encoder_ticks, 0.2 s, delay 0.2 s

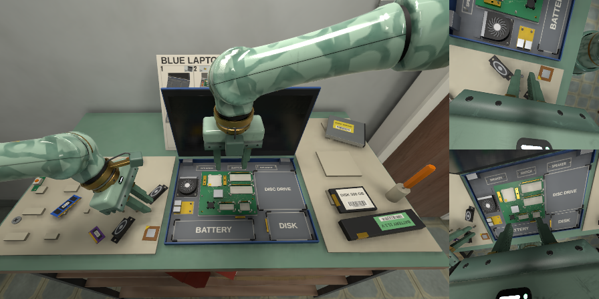R joints 118 13 -112 101 131 -83 102, 434 -20 153, 1 0 -100, 5 -100 0, 48. L joints 94 62 -109 122 108 -61 -19, 389 194 49, 0 -41 -91, -100 1 0, 16. Torso joints 322. Base. Head -1 47. Camera 152 -1 507, 68 -1 -73, -1 -100 0
3394,2200,775,3201,3537,1103,3213,48,3122,2758,811,3436,3271,1353,1832,16,322,0,0,2048,2039,2586

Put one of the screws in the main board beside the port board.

3453,2377,799,3302,3595,1009,3066,48,3117,2758,810,3433,3266,1359,1829,16,321,0,0,2048,2038,2587
